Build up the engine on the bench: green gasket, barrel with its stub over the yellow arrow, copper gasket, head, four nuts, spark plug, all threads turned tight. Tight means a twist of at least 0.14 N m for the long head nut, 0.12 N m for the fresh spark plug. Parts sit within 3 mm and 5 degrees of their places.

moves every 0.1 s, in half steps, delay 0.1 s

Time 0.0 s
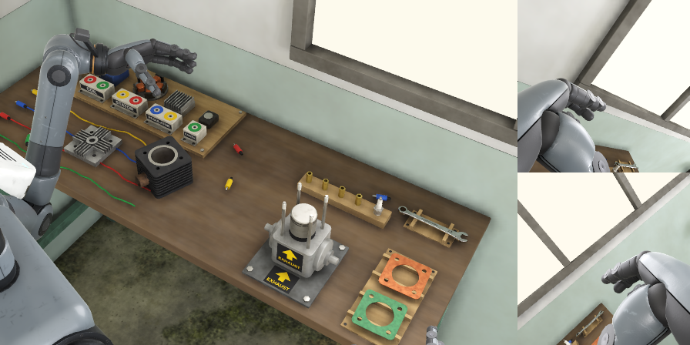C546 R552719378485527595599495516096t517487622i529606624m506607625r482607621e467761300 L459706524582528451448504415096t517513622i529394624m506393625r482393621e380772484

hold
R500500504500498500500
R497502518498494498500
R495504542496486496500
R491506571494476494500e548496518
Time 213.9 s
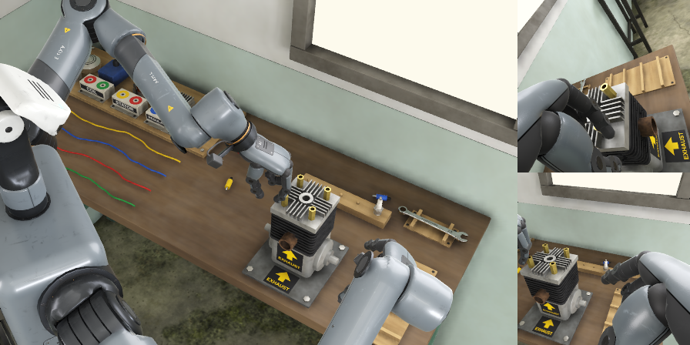C546 R545732423451582530552500586071t516487622i529605624m506544575r487540566e497732334 L508748482501600500400501507008t516473624i525441623m506457575r487460566e416685544

L515500517i500497501
R502500496 L523500512i501492502
L523500508i501491503
L520502502i501490503
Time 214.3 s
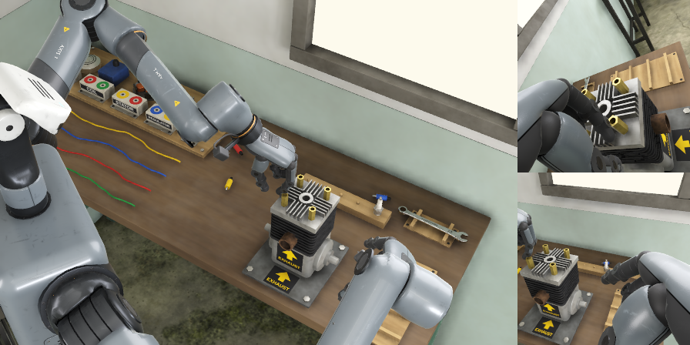C546 R546732423451582530552500586071t516487622i529605624m506544575r487540566e497732334 L512748487500600500400500507008t516473624i525441623m506457575r487460566e415685544

R500500498 L515502493i501493502
L505500488i500498500
R500500500 L493498487i500501500
L485498487i500502499
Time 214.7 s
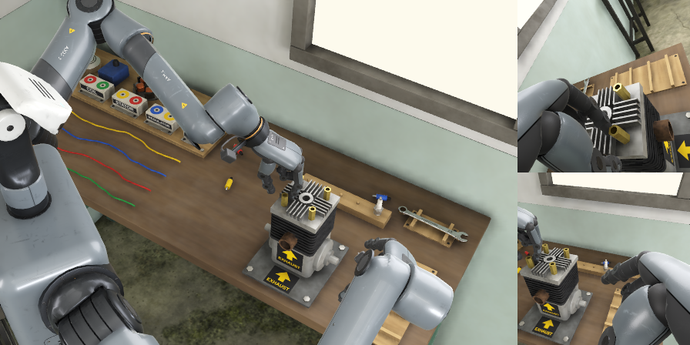C546 R546732423451582530552500586071t516487622i529605624m506544575r487540566e497732334 L514748485500600500400500507012t516473624i525432625m506457575r487460566e419685543

L479498486
L475500484i499506499
L475500486i499511498
L475500492i499515497
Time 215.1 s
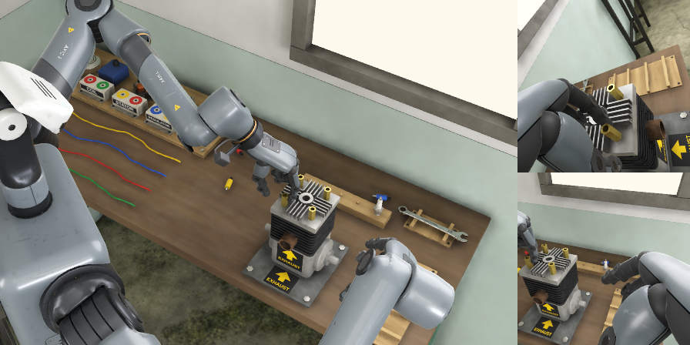C546 R546733423451582530552500586071t516487622i529605624m506544575r487540566e497732334 L511748483501600500400501506017t516473624i526422627m506457575r487460566e418685543

L480502502i498519497
L487502511i498521496
R496498506 L496500522i498517496
L506502522i500503499
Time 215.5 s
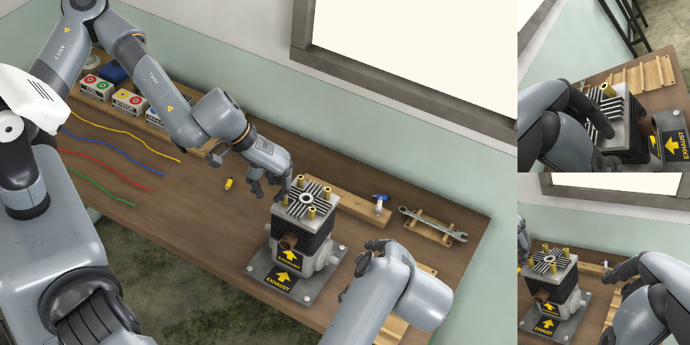C546 R545732423451582530552500586071t516487622i529605624m506544575r487540566e497732334 L508748482501600500400501507008t516473624i525441623m506457575r487460566e416685544

L515502517i500494502
R502500496 L521500514i501491503
L523502508i501490502e513496493
L522502500i501490502
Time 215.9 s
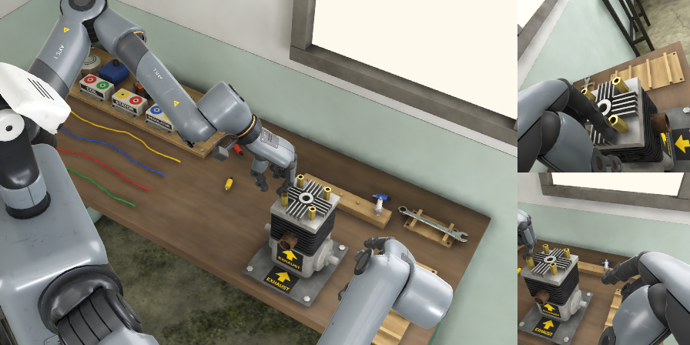C546 R545732423451582530552500586071t516487622i529605624m506544575r487540566e497732334 L511748487500600500400500507009t516473624i525439624m506457575r487460566e415685544

L515500493
R500500498 L505500488i500501500
R498500500 L493498489
L485498487
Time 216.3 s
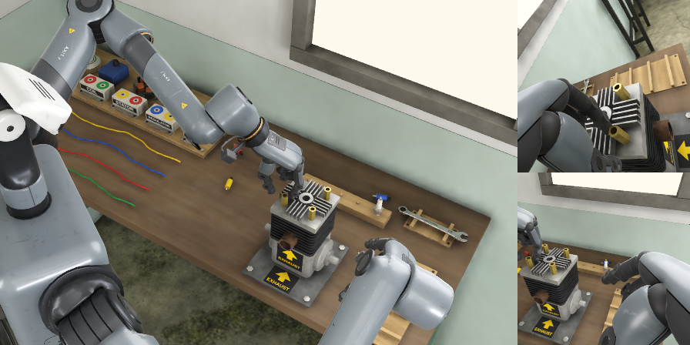C546 R546732423451582530552500586071t516487622i529605624m506544575r487540566e497732334 L514748485500600500400500507012t516473624i525432625m506457575r487460566e419685543

L479500486
L475500484i499506499
L495500488i499510498
L524502494i499515497
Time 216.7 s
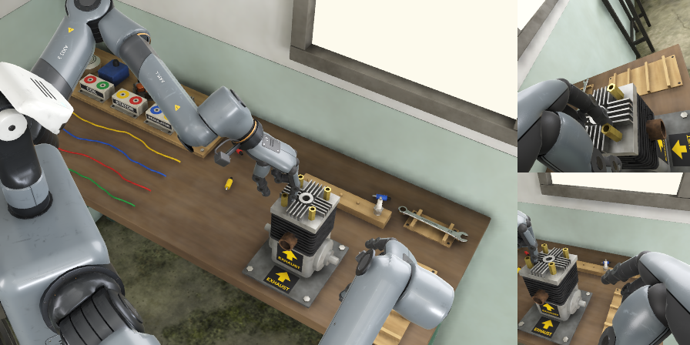C546 R546733423451582530552500586071t516487622i529605624m506544575r487540566e497732334 L512748483501600500400501506017t516473624i526423627m506457575r487460566e418685543

L528502500i499515497
L514500501i499510498
hold
hold
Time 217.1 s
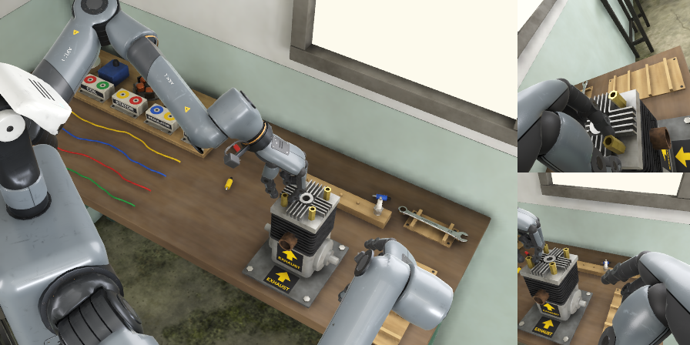C546 R546732423451582530552500586071t516487622i529605624m506544575r487540566e497732334 L516748483500600500400500507009t516473624i525439624m506457575r487460566e422685542

Li500501500
Li500501500
Li500499500
L494498506
L489496511i500499500
L484496503i500499500
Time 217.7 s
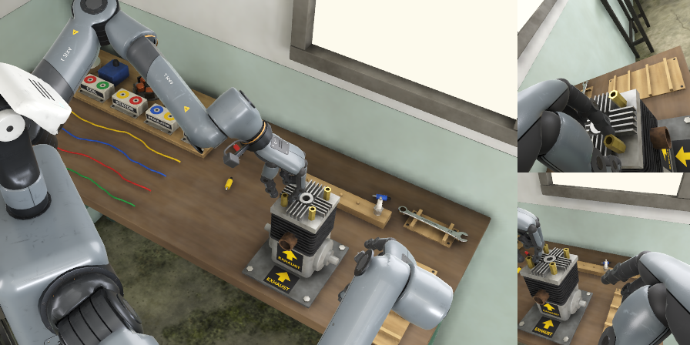C546 R546732423451582530552500586071t516487622i529605624m506544575r487540566e497732334 L516748483500600500400500507010t516473624i525437624m506457575r487460566e421685542

L481498493
L479500488
L475500488i499507499e492490499
L475500492500500502500i499510498
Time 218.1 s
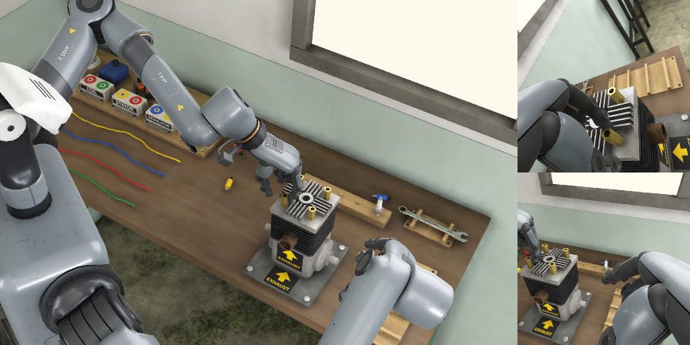C546 R546733423451582530552500586071t516487622i529605624m506544575r487540566e497732334 L513748483501600500400501507014t516473624i526428626m506457575r487460566e419685543

L478502496i499514497
L484502505i499516497
L493500513i499512497
L503500514i500504499
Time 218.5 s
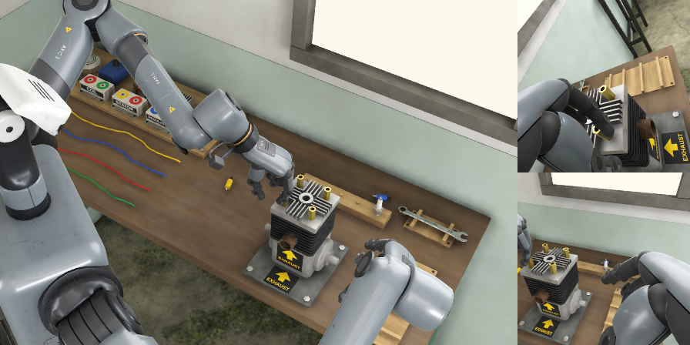C546 R546732423451582530552500586071t516487622i529605624m506544575r487540566e497732334 L509748481500600500400500507010t516473624i525438624m506457575r487460566e417684543

L509502515i500497501
L515500515i501493502
L521500518i501489503
L525502512i501487503
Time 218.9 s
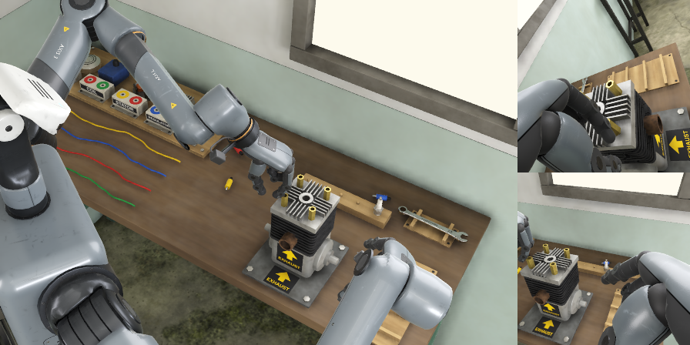C546 R545732423451582530552500586071t516487622i529605624m506544575r487540566e497732334 L510747484500600500400500507006t516473624i524444622m506457575r487460566e416684543

L526506502i501486504
L517504491i501487503
R502500496 L505500484i500495501
L493498485i500503499
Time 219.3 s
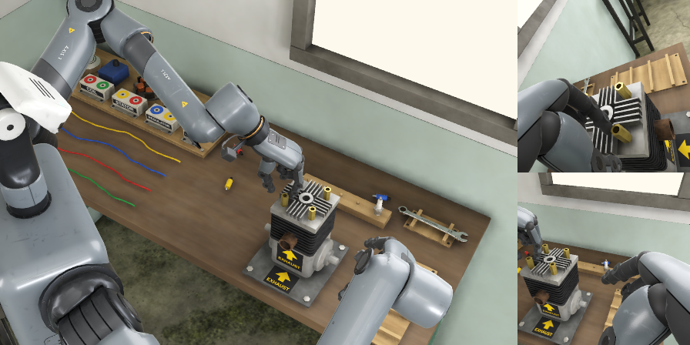C546 R546733424451582530552500586071t516487622i529605624m506544575r487540566e497732334 L515748486499600500400499507013t516473624i526430626m506457575r487460566e419685543

L483498487i499505499
L481500489
L479500488i499507499
L477500492i499510498
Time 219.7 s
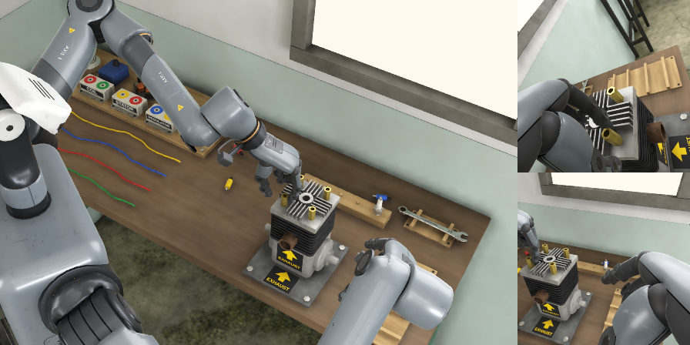C546 R546732423451582530552500586071t516487622i529605624m506544575r487540566e497732334 L513748482500600500400500507015t516473624i526427626m506457575r487460566e419685542

L476500498i499512498
L482500505i499513497
R496498506 L493500513i499510498
L503502516
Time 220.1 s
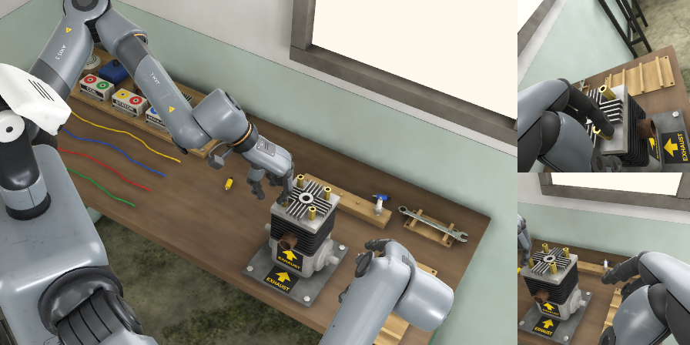C546 R546732423451582530552500586071t516487622i529605624m506544575r487540566e497732334 L509747481500600500400500507010t516473624i525437624m506457575r487460566e417685543

R502500500 L511502515i500497501
R502500496 L515500515i500494501
L521500516i501490502e506496496
L527502514i501488503
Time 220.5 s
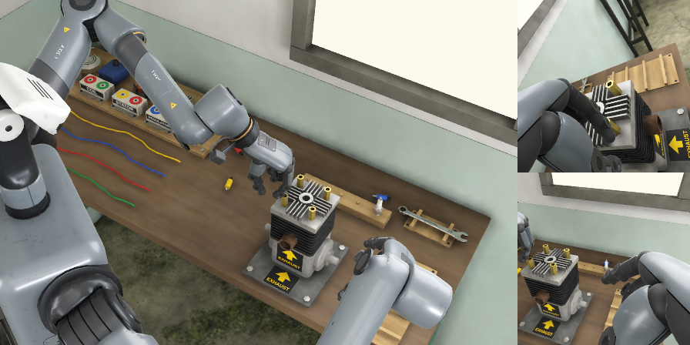C546 R545732423451582530552500586071t516487622i529605624m506544575r487540566e497732334 L510747484500600500400500507007t516473624i524444622m506457575r487460566e416685544

L526504504i501486504
L517504491i501486503
L505500484i500495501
L493498485i500502499
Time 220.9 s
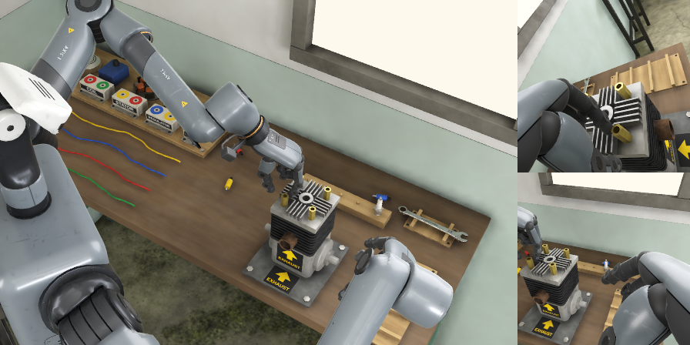C546 R546732423451582530552500586071t516487622i529605624m506544575r487540566e497732334 L514748485499600500400499507013t516473624i526430626m506457575r487460566e419685542

L483498487i499505499
L481500489
L479502490i499507499
L477500492i499510498
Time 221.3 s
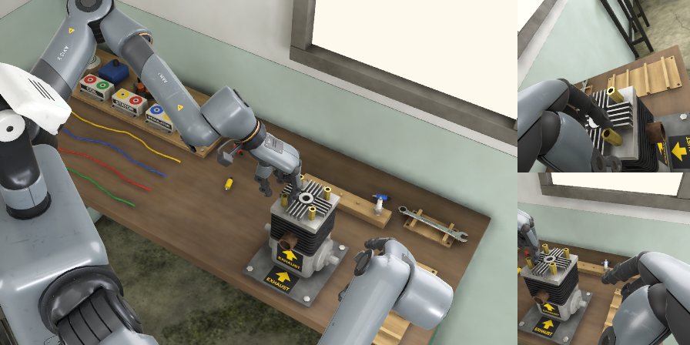C546 R546732423451582530552500586071t516487622i529605624m506544575r487540566e497732334 L512748482500600500400500507015t516473624i526427626m506457575r487460566e419684542

L478500496i499512498
L482500505i499514498
L491500513i499510498
R500500504 L503502516
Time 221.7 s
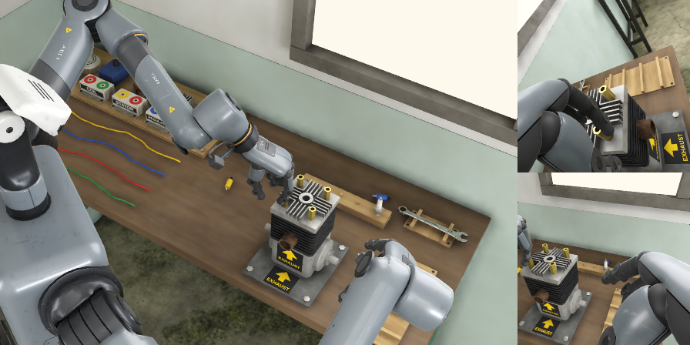C546 R546732423451582530552500586071t516487622i529605624m506544575r487540566e497732334 L509748481500600500400500507010t516473624i525436625m506457575r487460566e417684543

L511502515i500497501
L515500515i500494501
R500500498 L521500518i501490502
L527502514i501488503
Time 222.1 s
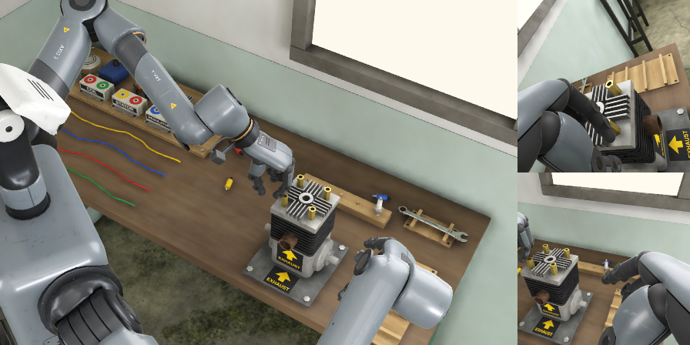C546 R545732423451582530552500586071t516487622i529605624m506544575r487540566e497732334 L510747484500600500400500507007t516473624i524443623m506457575r487460566e416685544

L526504504i501486503
L517504491i501487503
L505500484i500496501e511492493
L491496485i500503500
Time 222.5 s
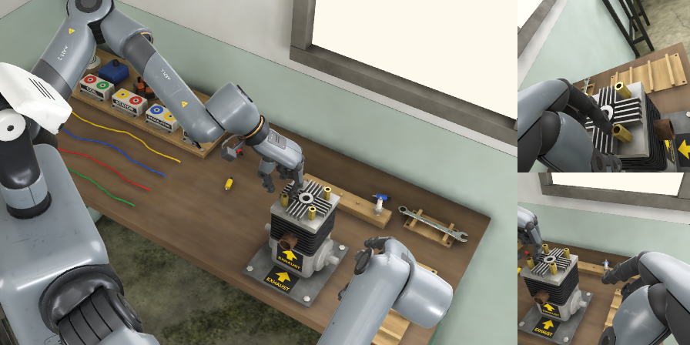C546 R546733423451582530552500586071t516487622i529605624m506544575r487540566e497732334 L515748486499600500400500507013t516473624i526430626m506457575r487460566e419685543

L483498485i499505499
L481500489
L481502489i499507498
L502500494i499510498
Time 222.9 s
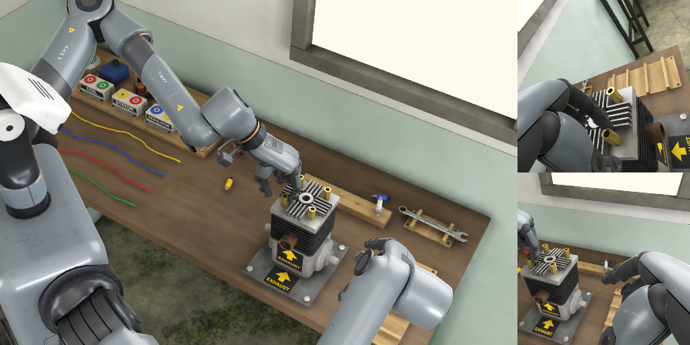C546 R546732423451582530552500586071t516487622i529605624m506544575r487540566e497732334 L512748482500600500400500507015t516473624i526427626m506457575r487460566e419684542

L528500500i499512498
L528500502i499511498
L514500503i499505499
Li500498500
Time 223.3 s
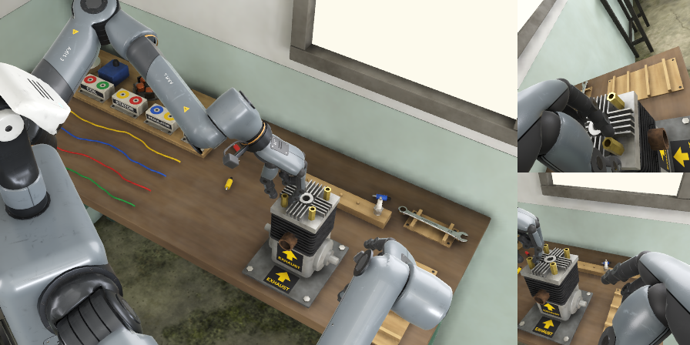C546 R545732423451582530552500586071t516487622i529605624m506544575r487540566e497732334 L515748482500600500400500507011t516473624i525436625m506457575r487460566e422685541

Li500496501
hold
hold
Li500499500
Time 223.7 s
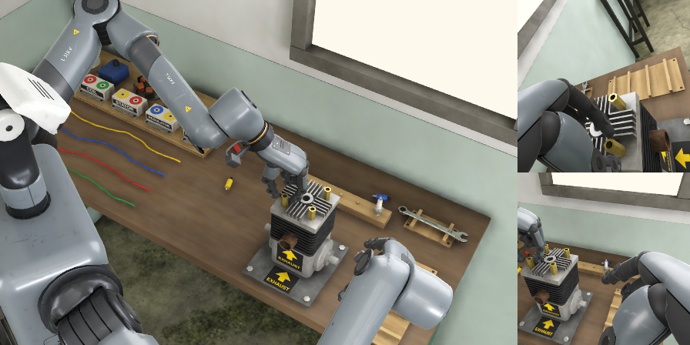C546 R546732423451582530552500586071t516487622i529605624m506544575r487540566e497732334 L516748482500600500400500507011t516473624i525435625m506457575r487460566e422685541

Lt500499500
L498500500500482500500
L496500500500456500500
L498500498502444500500e527486480
L498500498502442500500
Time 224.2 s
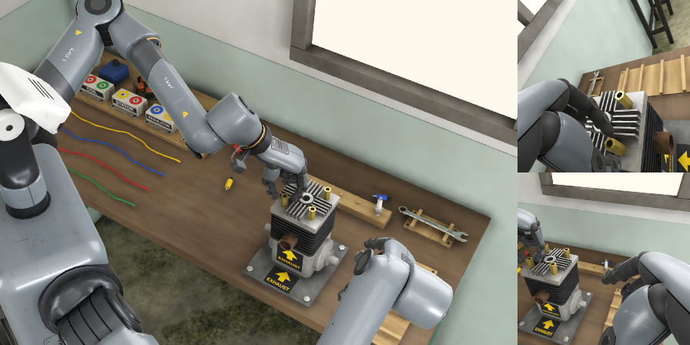C546 R545732423451582530552500586071t516487622i529605624m506544575r487540566e497732334 L516748482500600500401500485010t517472624i525434625m506457575r487460566e424685540

L500500498500440500500
L500502498500440500500
L498502498502458500500
hold
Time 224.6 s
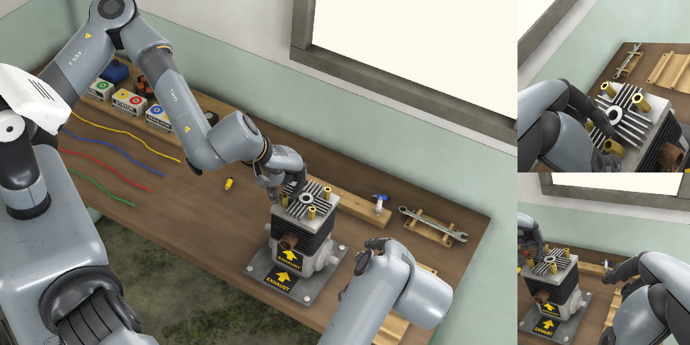C546 R546732423451582530552500586071t516487622i529605624m506544575r487540566e497732334 L516748482500600500415500448010t517472624i525434625m506457575r487460566e432682534

hold
hold
hold
hold
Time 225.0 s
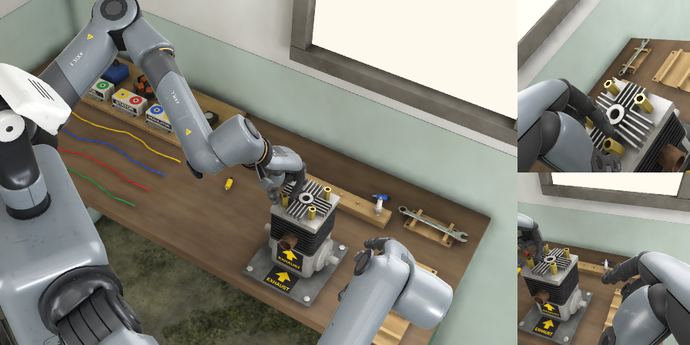C546 R545732423451582530552500586071t516487622i529605624m506544575r487540566e497732334 L516748482500600501419500442010t517472624i525434625m506457575r487460566e434682533

L500500500t501496500i500503500e500492496
L500500502498498500500t500495500i499504500
L500500502t500495500i499505500
Lt500495500i500505500
